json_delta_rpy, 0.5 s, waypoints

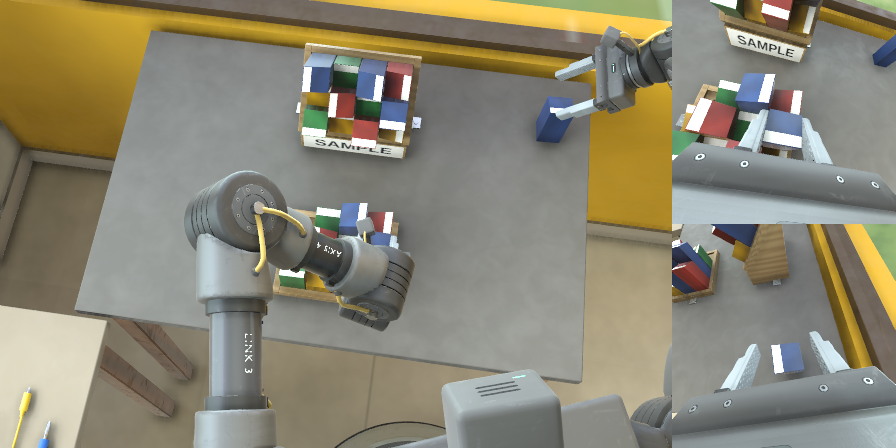R 681 -401 140, 22 67 -71, 95 -31 0, 70. L 496 -12 109, 66 -26 -71, -36 -93 0, 43. Base. Camera 60 156 1366, 36 -8 -93, -23 -97 0

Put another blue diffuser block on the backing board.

{"right": {"position": {"x": -0.6, "y": 0.1, "z": 0.4}}, "left": {"position": {"x": 0.4, "y": 0.0, "z": -1.5}, "rotation": {"roll": -0.1, "pitch": -0.1, "yaw": -0.4}, "grip": 0.24}}
